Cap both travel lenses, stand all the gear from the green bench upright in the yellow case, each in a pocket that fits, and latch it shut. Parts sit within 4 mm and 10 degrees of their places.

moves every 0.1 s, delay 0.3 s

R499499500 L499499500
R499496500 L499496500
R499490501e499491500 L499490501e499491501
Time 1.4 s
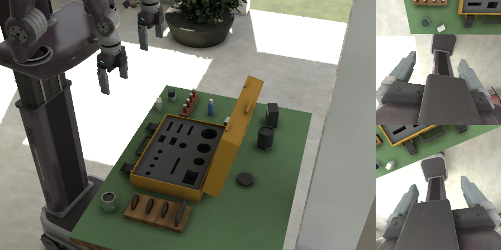C539 R437728580499600500451500413094e401612589 L466720635499600500451500413094e434607662

R499482501e500483500 L499482501e500483500
R499478501e500479500 L499478501e500478500
R499480501e501480500 L499480500e501480499
R499485500e503484499 L498485500e502483498
Re503492499
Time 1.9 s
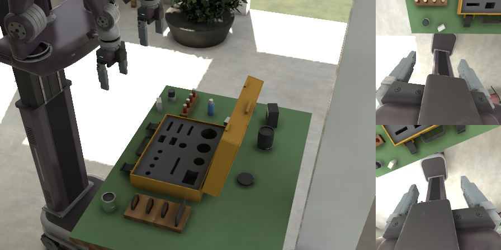C539 R437724580499600500451500413094e401608589 L466715635499600500451500413094e434603663

R499499500
hold
hold
L499499501
hold
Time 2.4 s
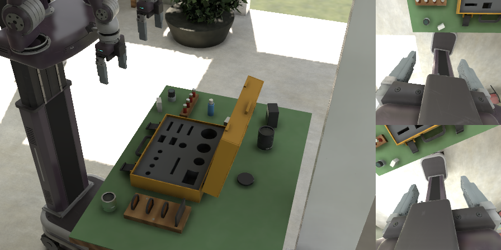C539 R437718580499600500451500413094e402602588 L466709635499600500451500413094e435597662

B500503497
B501509491
B502515485
B503521479
B504526473
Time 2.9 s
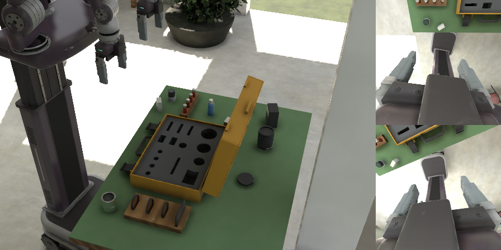C539 R437718580499600500450500413094e402602589 L466709634500600500451500413094e435597662

B505531468
B506537463
B507542457
B508546452
B509550448
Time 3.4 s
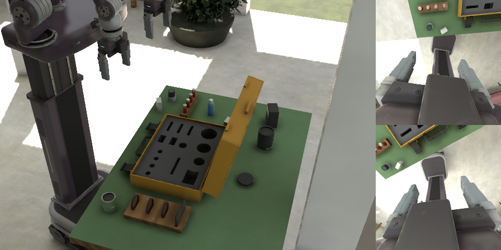C539 R439718586499600500442500418094e404602597 L473709637500600500443500418094e444597667

B510554445
B511558441
B512562437
B512564434
B513566432
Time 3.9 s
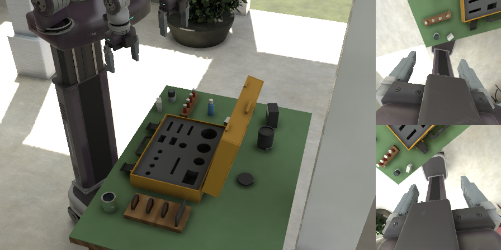C539 R445718596500600501428500431094e413602612 L488709639500600501428500431094e464597674

B514568430
B514570428
B514571427
B514570427
B514570427
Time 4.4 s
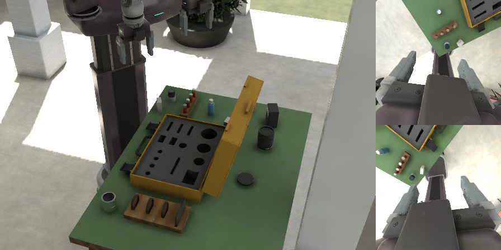C539 R454718606500600500414500449094e428602631 L507709639500600500414500449094e494597678

B514571427
B513570428
B513568430
B513565433
B513564434
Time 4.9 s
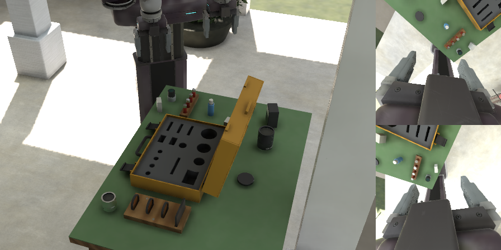C539 R470718616500600501402500478094e450602646 L530709631500600501403500478094e526597673

B511561438
B510557441
B510553445
B509550448
B508547452
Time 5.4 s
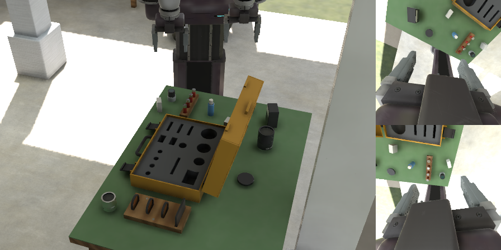C539 R485718619500600501400500503094e474602654 L547709619500600501400500503094e554597661

B507542458
B506536463
B505531468
B504526474
B503521479
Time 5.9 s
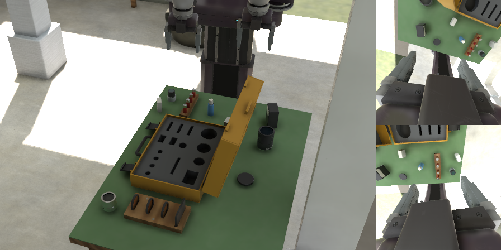C539 R495718620500600501402500520094e492602656 L556709609500600501402500519094e572597648

B502514485
B501508491
hold
hold
hold
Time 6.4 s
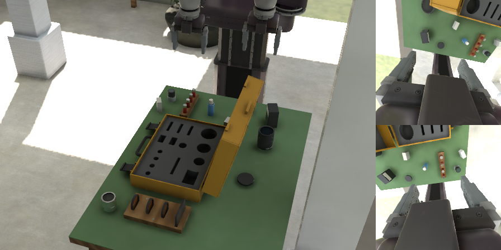C539 R501718619500600501404500529094e501602656 L560709603500600501404500529094e580597640

hold
hold
hold
L508506493501504500477
L515514485501508500500
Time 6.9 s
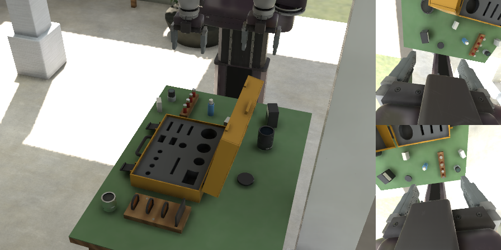C539 R500718620500600501404500530094e501602656 L560709603500600501404500529094e580597639

L522522477501514499500
L527530470501521499500
L530537466499528500500
L529542463496533502500
L522546460493532506500
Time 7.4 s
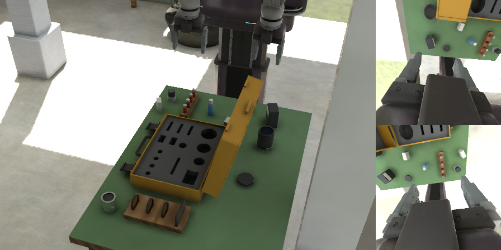C539 R500718620500600501404500530094e501602656 L567717595501600503410499544071e580600631

L513547458491529509500
L504547457491523509500
L495547456492518510500
L486546456493515511500
L480544457493512510500
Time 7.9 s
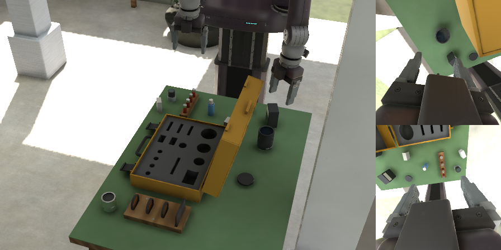C539 R501718619500600501404500530094e501602656 L577738576492600497443497582071e586618606

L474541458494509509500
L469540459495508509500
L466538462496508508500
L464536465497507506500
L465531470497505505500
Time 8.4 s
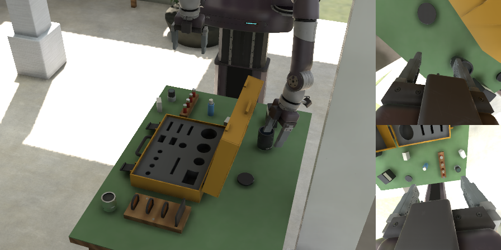C539 R501718619500600501404500530094e501601656 L569764552472596492467498595071e588648591

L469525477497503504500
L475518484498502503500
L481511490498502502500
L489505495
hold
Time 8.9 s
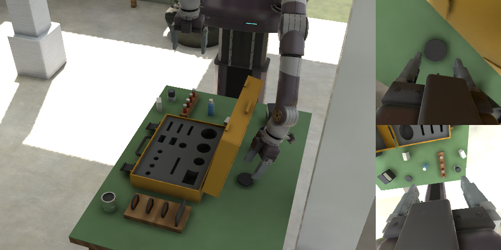C539 R501718619500600501404500530094e501601656 L550783533461592493479498598071e581678585

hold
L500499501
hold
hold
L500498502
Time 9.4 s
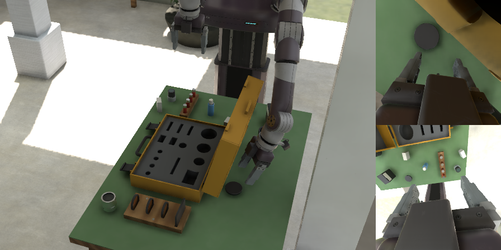C539 R501718619500600501404500530094e501601656 L546786531460591493481499598071e579686586

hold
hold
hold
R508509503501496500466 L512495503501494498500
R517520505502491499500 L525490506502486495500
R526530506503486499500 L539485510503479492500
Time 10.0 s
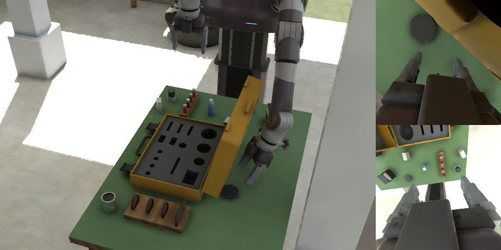C539 R501718619500600501404500530094e501601656 L546786531460591492480500598071e579686586

R534539507505483499500 L549480514504474490500
R540545508507481499500 L556474517507470489500
R543548508508481499500 L559470519509467488500
R544548508510481500500 L558469520511466489500
R545547508512480501500 L555469520512466490500
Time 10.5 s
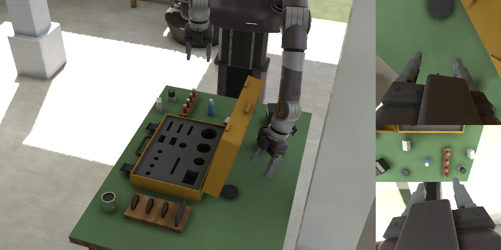C539 R511731621500600507401499511060e508609645 L561780534473595486453500588071e583670585

R545547509513478502500 L549473518511469492500
R544546510513477502500 L540478515509474494500
R543545510511477502500 L529482513506483497500
R541544509507477502500 L520486510503492498500
R536540507504480501500 L511492507502497499500
